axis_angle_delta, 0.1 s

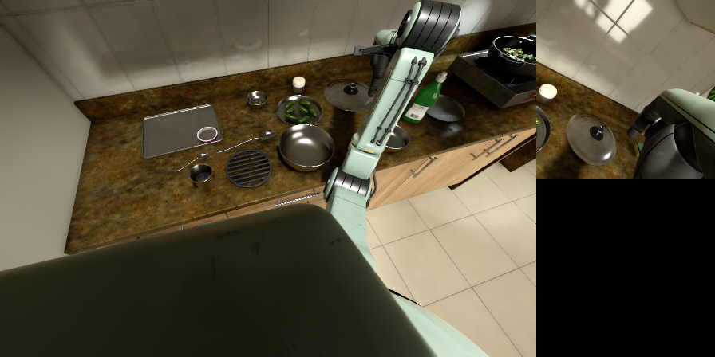R 485 558 1168, 19 19 -96, 41 88 26, 63, tips 19 0 149, 19 112 150, 8 53 89, -13 48 80. Base. Head 76 58. Camera 46 67 1526, 13 51 -85, 97 -24 0

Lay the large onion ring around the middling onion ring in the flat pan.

position: 0.0 0.0 0.0; rotation: 0.01 0.98 0.19 0.1; gripper: 6.3; thumb: 0.0 -0.1 0.0; index: 0.0 0.0 0.0; middle: -0.1 0.0 -0.1; ring: 0.0 0.0 0.0
base: -0.8 0.0 0.0
